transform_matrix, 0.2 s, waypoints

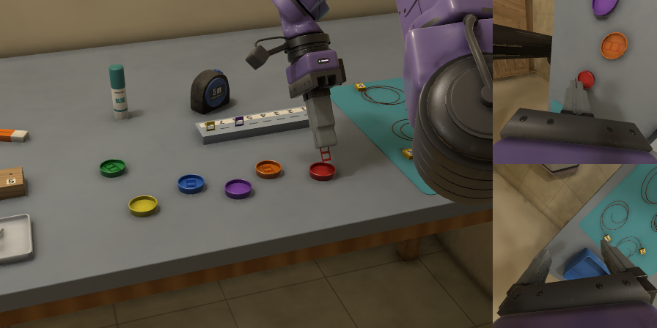R 587 16 140, 0 0 -100, 0 100 0, 94. L 428 423 58, -47 -33 -82, 67 47 -57, 1. Camera -418 293 537, 82 24 -52, 28 -96 0
right matrix: -1.000 0.000 0.000 0.587 0.000 1.000 0.000 0.016 0.000 0.000 -1.000 0.140; gripper: 0.094
left matrix: -0.575 0.669 -0.471 0.428 0.818 0.472 -0.329 0.423 0.002 -0.574 -0.819 0.058; gripper: 0.001

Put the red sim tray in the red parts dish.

left matrix: -0.575 0.669 -0.471 0.428 0.818 0.472 -0.329 0.422 0.002 -0.574 -0.819 0.053; gripper: 0.000
